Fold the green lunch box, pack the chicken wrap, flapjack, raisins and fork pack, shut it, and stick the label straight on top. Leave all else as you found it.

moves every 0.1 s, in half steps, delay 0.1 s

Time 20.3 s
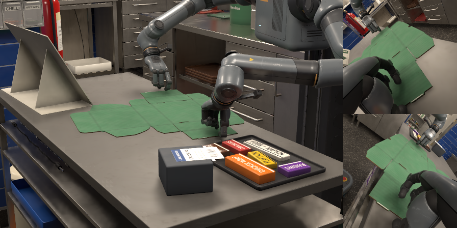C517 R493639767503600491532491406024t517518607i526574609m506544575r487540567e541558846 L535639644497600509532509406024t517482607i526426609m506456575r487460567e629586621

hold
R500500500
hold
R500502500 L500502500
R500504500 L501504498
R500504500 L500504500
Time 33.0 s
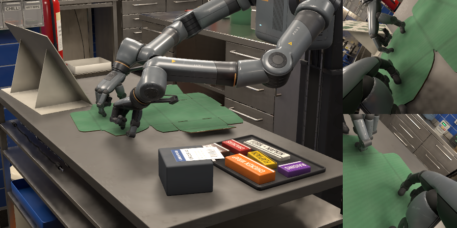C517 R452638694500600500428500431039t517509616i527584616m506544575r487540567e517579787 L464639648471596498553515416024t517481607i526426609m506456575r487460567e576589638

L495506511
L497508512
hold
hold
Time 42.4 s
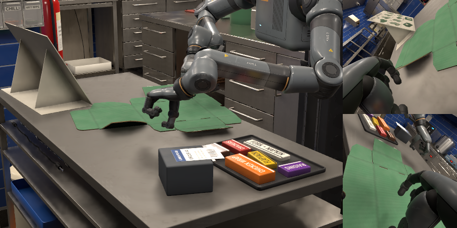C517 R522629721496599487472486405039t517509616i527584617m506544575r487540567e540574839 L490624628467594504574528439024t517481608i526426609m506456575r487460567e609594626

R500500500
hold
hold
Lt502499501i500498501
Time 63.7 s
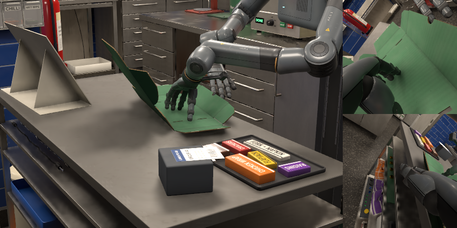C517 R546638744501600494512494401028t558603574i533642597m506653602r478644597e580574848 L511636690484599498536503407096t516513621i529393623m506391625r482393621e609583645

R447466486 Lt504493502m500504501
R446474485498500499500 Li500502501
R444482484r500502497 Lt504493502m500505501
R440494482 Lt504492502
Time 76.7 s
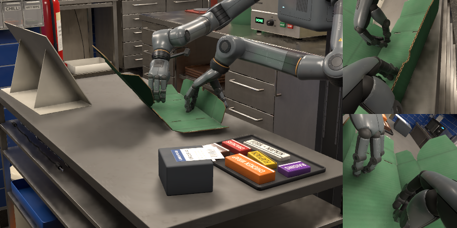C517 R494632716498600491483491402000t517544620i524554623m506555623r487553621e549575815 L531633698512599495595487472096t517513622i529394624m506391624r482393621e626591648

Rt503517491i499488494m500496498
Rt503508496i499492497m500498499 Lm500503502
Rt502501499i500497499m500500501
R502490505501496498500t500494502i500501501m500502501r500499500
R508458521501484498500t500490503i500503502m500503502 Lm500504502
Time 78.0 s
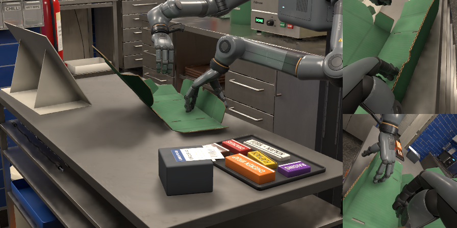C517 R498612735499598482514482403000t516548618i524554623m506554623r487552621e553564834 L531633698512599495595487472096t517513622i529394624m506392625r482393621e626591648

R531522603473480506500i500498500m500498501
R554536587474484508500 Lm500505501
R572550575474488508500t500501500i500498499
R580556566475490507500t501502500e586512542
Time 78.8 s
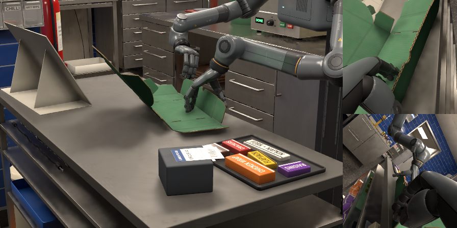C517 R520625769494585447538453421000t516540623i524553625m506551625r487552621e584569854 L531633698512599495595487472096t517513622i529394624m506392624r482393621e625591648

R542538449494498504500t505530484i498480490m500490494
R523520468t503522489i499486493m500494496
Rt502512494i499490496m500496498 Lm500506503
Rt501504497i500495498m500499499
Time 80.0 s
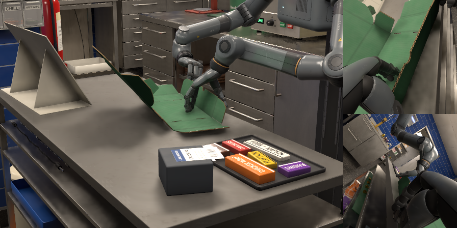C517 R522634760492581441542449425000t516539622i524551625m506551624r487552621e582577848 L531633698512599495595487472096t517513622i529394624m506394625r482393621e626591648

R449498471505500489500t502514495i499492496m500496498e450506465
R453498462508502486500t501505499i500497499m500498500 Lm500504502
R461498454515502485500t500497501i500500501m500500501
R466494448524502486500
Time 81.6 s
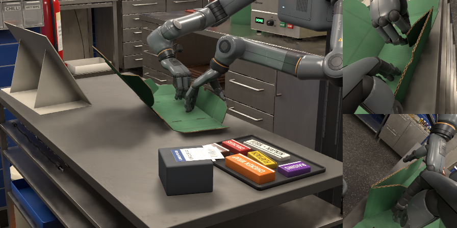C517 R512633727505600493558491419000t515538623i524548624m506550624r487551621e547572815 L531633698512599495595487472096t517513622i529394624m506394625r482393621e626591648

R498502499500498500500
hold
R498500499500500500500
R491482500500508500500e497488512
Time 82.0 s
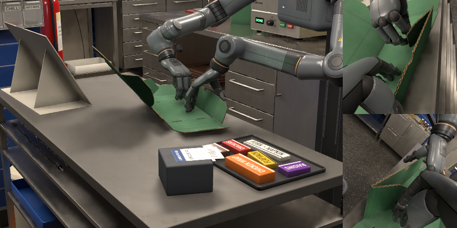C517 R513633727505600493559491420000t515538623i524548624m506550624r487551621e546572815 L531633698512599495595487472096t517513622i529394624m506394624r482393621e626591648

R479452504500520500500e495478526
R474426504498526499500
R481416505498526499500 Lm500501502
R479424519493522497500t500499500i501506502m500502501r500503501
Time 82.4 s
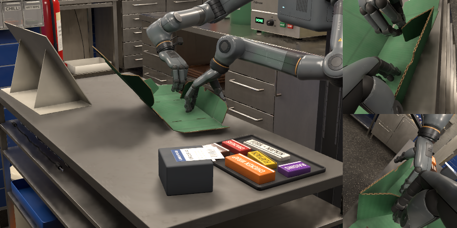C517 R509623727504600492549491413000t515538623i524548624m506550624r487551621e546568819 L531633698512599495595487472096t517513622i529394624m506394624r482393621e626591648

R470446544484516493500t500489501i501516503m500513502r499513502
R460470572474512489500t500478501i502526502m500524501r498523501
R452488595465510485500t501476500i502525500m500526500r498525500
R449502606462508483500i502518499m500517499r499516499
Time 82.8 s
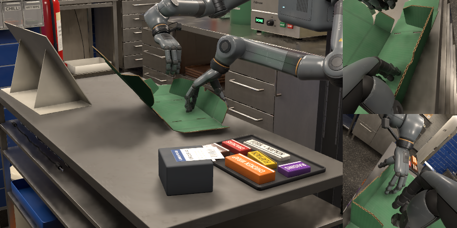C517 R504610735507598481536479409018t515528624i525562628m506563626r486564622e549565829 L531633698512599495595487472096t517513622i529394624m506393625r482393621e626591648

R451512607463508486500t501493500i501510498 Lm500501501
R455524603466506487500r500502499
R460542600473502488500i500501499e499510488
R468558582478500490500t501501500i500500499
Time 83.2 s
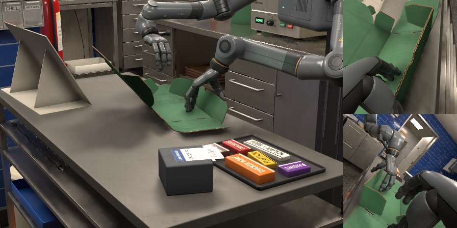C517 R494611757514588454528452417051t516513623i527580626m506580625r484580621e555569834 L531633698512599495595487472096t517513622i529394624m506393625r482393621e626591648

R478568556484500493500
R489572526489500495500
R499570497495498498500
R508556471 Lm500500501
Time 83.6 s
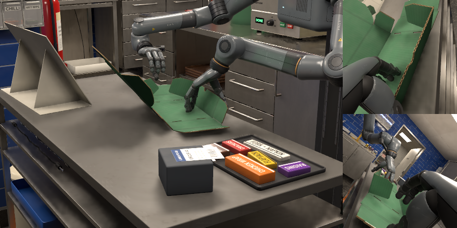C517 R489624770519579442524439424050t517513623i527580625m506580625r484580621e552571826 L531633698512599495595487472096t517513622i529394624m506393625r482393621e626591648

R514528449500500500500
R518508440
R517502442
R515502446e510508502
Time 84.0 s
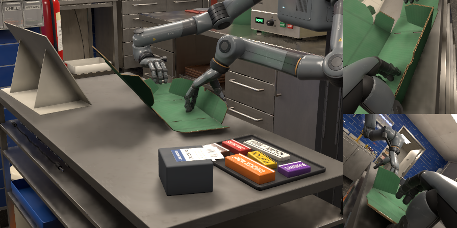C517 R492631761519578441524438425051t517513623i527580625m506580625r484580621e552576821 L531633698512599495595487472096t517513622i529394624m506393625r482393621e626591648

R514500447
R512498453
R511498455
R511488459500500500500 Lm500500501
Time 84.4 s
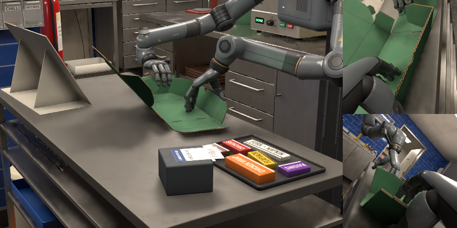C517 R496631751519579441524438425053t517511623i527580625m506580625r484580621e554577821 L531633698512599495595487472096t517513622i529394624m506393625r482393621e626591648

R508472466502500501500t500503500 Lm500499500
R507460468507500503500
R509454465514500504500t500504500
R512458457517500505500 Lm500500501
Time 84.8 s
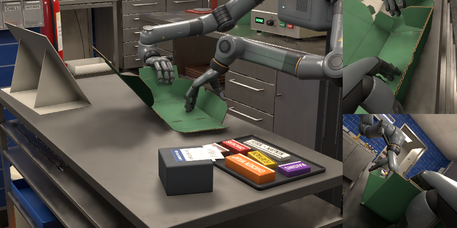C517 R498626743518580443525440424052t517512623i527580625m506580625r484580621e556578823 L531633698513599495595487472096t517513622i529394624m506393624r482393621e626591648

R512462453521502507500e488476517
R511474461517502505500t500505500e488478512
R504486480
hold
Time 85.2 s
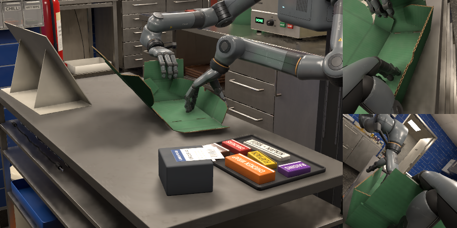C517 R501619736515587454527451417052t517512623i527580625m506580625r484580621e554573827 L531633698513599495595487472096t517513622i529394624m506393624r482393621e626591648

hold
Lm500501502
R491496516t501503500
R482484545498498499500
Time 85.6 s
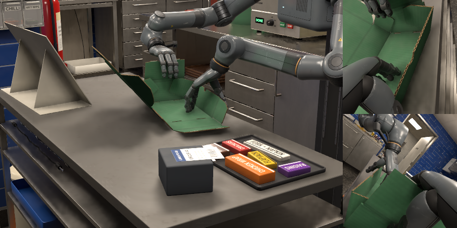C517 R501618734514588455527453416050t516514624i527580625m506580625r484580621e554573827 L531633698513599495595487472096t517513622i529394624m506393624r482393621e626591648

R477472566496502498500
R481466568498506499500
R494454552509516500500
R513438525523532503500t500499500e533444580
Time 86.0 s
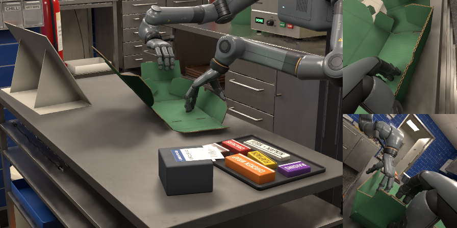C517 R498612746514587453525451416048t517516624i527580625m506580625r484580621e556571833 L531633698512599495595487472096t517513622i529394624m506393625r482393621e626591648

R530442496530546502500t500493500i500504500m500505500r500505500e534426583 L504518495500506491500
R542466470532552497500t500489500i501507500m500508500r499507500e522426560 L502518490500514491500
R541490450530554491500t500490500e504444530 L499516488498524490500m500500501
R537506440526554490500t500493500 L494516484498532490500
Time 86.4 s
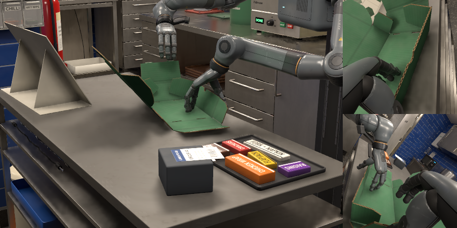C517 R502602749503594467503467406055t517512624i527582625m506583625r484583621e562557848 L531633698512599495594487469096t517513622i529394624m506393625r482393621e625590647

R537516435525552489500m500501500 L493518482498538490500
R540520430525554487500 L494518480498544490500
R539520426527560488500 L494512480498542490500t499500500m500497500
R537520425529564489500t500503500 L498480486500524491500
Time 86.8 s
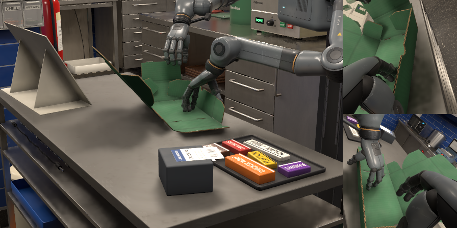C517 R512604736503599489459491409069t517502624i527587625m506588625r484587621e558558844 L529633694510599490582486444096t518513622i529394624m506395625r482393621e622585642

R536520428529560489500 L501442494499506493500
R527512449523542493500t500503500 L499410502499496497500
R518504473512524497500 L501404503499492497500t500497501i500502501m500503500r500504500
R508502492 L499414497501490498500t500492502i499508501m500509500r501509500
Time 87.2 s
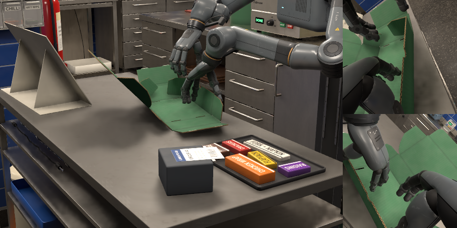C517 R520608722510599507427512433066t517505624i527587625m506588625r484587621e550570825 L529622692512599489576484437096t517513622i529394624m506392625r482393621e618581638

R503502499 L490430483502490501500t500489502i499511501m500512500r501513500
L476462446507486505500t500489501i499512500m500511500r501513500
L464494414510484507500t500488500i499511500m500511500r501513500
L457512394512484507500t500490500i499512500m500511500r501513500
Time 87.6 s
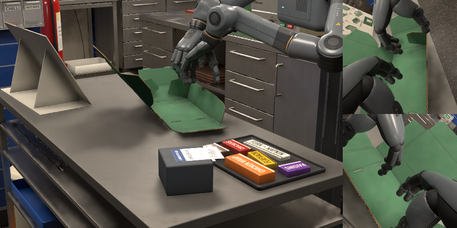C517 R521608722510599508424513436066t517505624i527587625m506588625r484587621e549571822 L527608688512599492581486443081t517502624i528406625m506404625r483406621e617577635

L455516393513484510500t500490500i499512500m500511500r501512500
L455516393512482512500t500489500i499511500m500512500r501507500
L455516395512482512500t500490500i500505500m500510500r500505500
L455514395512482512500t500492500i500504500m500506500r500504500
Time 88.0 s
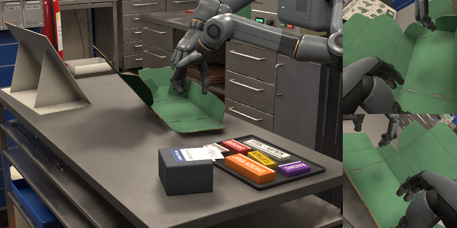C517 R521608721510599508424513436066t517506624i527587625m506588625r484587621e549571822 L518610668507600502587495452057t517491624i527420625m506416625r484420621e621575632

L456514396510482511500t500498500m500503500
L465512415509486508500t500501500
L475508443507490505500t500495499i500504499m500503499
L486502472t500498500i500501500m500500499
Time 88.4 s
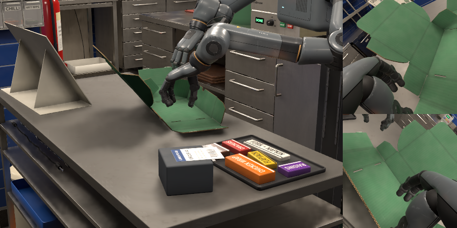C517 R521608721510599508424513436066t517506624i527587625m506588625r484587621e549571822 L508613646498599511593506464042t517483624i526425625m506424625r485425621e620574632

L497500492499498502500t500499500i500499500
Lm500499500
hold
hold
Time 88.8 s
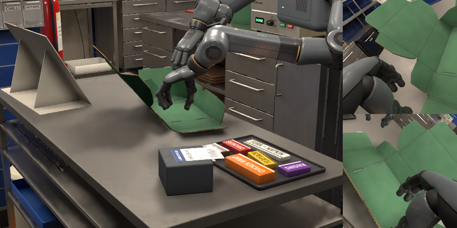C517 R521608721510599508424513436066t517506624i527587625m506588625r484587621e549571822 L506614641496599513594508467040t517481624i526425625m506425624r485425621e619574632

hold
L500500500
R502500501
hold
hold
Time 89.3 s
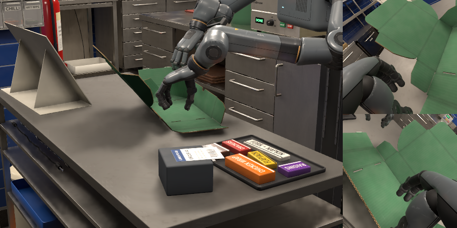C517 R521608721510599508424513436066t517506624i527587625m506588625r484587621e549571822 L506614641496599513594508467040t517481624i526425625m506425624r485425621e619574632

hold
R500536500501502498500 L492508499502498501500
R501570498 L486520498504494500500
R501586498 L481534498507488499500
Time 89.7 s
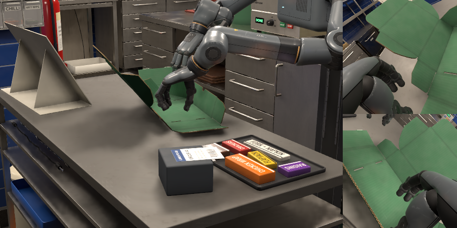C517 R521610721511599509424514436066t517506624i527587625m506588625r484587621e550572822 L505615640495599513594509467040t517481624i526425625m506425624r485425621e618574633

R499582497 L478544499509482500500
R501574498 L479544497509482500500
R502560501 L483540499507484499500
R500544500499502502500 L484534502506486501500
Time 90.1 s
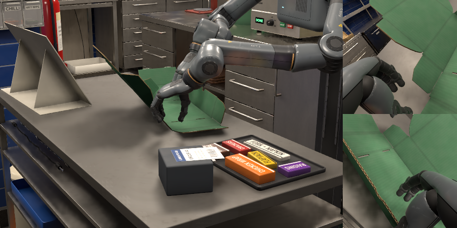C517 R521628721511599509424514437065t517506624i527587625m506588625r484587621e554578821 L501623640495598519597510478040t517481624i526425625m506425624r485425621e615577636

R499534502499500502500 L486530507506488501500
R498524504500488500500 L488524512504492500500
R495516507500474500500 L490516518500496500500
R493516512503460499500t500501500 L490514522500498500500
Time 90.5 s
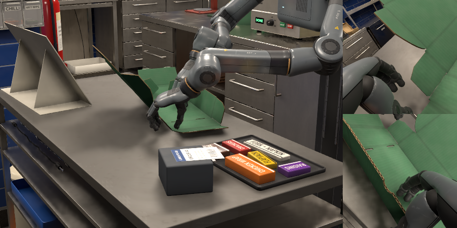C517 R521635721510599509426513434065t517505624i527587624m506587624r484587621e556579821 L498629642493597523599510487040t517481624i526425625m506425624r485425621e613580640

R491516516503450497500e474458519 L490514524
R490516518503444497500 L490514524
R492516518503446497500m500502500 L492512523
R496516514506466496500i500497501 L496506514
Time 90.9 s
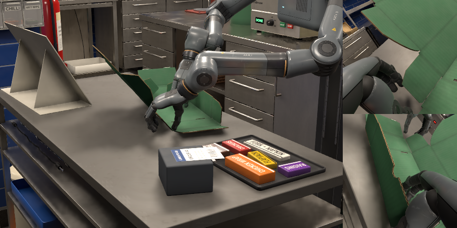C517 R518635723504599510456511411067t517506624i528591624m506586624r484587621e552572825 L496632647493597523599510488040t517481624i526425625m506425624r485425621e611581642

R502514510506488496500t499501500i499495502
Ri499493502m500502501
Ri499492501m500500501
R504516506t500505500i500496500m500498500r500497500 L502500501
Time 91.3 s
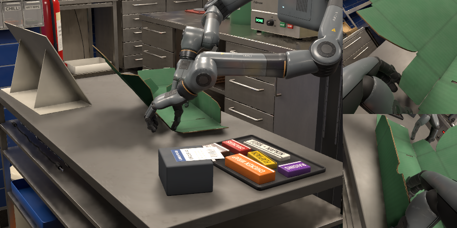C517 R517635724503599510464510407068t517506624i528592625m506589625r484587621e550568826 L496633648493597523599510488040t517481624i526425625m506425624r485425621e611582643

Rt500513499i499492500m500496499 L521502507
Rt501521498i499488500m500493499 L541504511500498500500
Rt500515499i499490500m500496499 L553504514
Rt499510499i499489500m500496500r500498500 L552504516500502500500t500498500m500502500r500502500
